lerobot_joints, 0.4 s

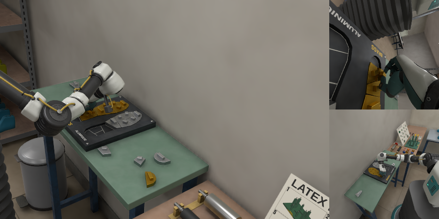R joints 11 50 93 103 -99 -121, 397 -334 43, 38 37 -85, -58 81 10, 3, tips 18 33 106, 18 57 108, 7 45 62, -10 43 56, -22 42 51. Torso joints 458. Base. Camera -711 -1100 829, 81 29 -50, 37 -93 7
{"j1.pos": 11.2, "j2.pos": 49.6, "j3.pos": 93.2, "j4.pos": 102.7, "j5.pos": -98.8, "j6.pos": -121.4, "grip.pos": 3, "thumb_x.pos": 17.7, "thumb_y.pos": 33.4, "thumb_z.pos": 106.5, "index_x.pos": 18.4, "index_y.pos": 57.1, "index_z.pos": 107.9, "middle_x.pos": 6.7, "middle_y.pos": 45.2, "middle_z.pos": 62.3, "ring_x.pos": -10.1, "ring_y.pos": 43.1, "ring_z.pos": 55.8, "little_x.pos": -21.8, "little_y.pos": 41.5, "little_z.pos": 51.3, "t1.pos": 457.9, "forward.pos": 0.0, "left.pos": 0.0, "turn_left.pos": 0.0}

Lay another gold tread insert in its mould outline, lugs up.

{"j1.pos": 8.4, "j2.pos": 48.5, "j3.pos": 102.1, "j4.pos": 92.4, "j5.pos": -96.8, "j6.pos": -116.9, "grip.pos": 1, "thumb_x.pos": 18.0, "thumb_y.pos": 39.2, "thumb_z.pos": 103.3, "index_x.pos": 19.6, "index_y.pos": 49.8, "index_z.pos": 103.5, "middle_x.pos": 6.7, "middle_y.pos": 44.4, "middle_z.pos": 62.9, "ring_x.pos": -10.2, "ring_y.pos": 43.4, "ring_z.pos": 55.6, "little_x.pos": -21.1, "little_y.pos": 40.6, "little_z.pos": 52.1, "t1.pos": 458.0, "forward.pos": -0.1, "left.pos": 0.1, "turn_left.pos": 0.0}
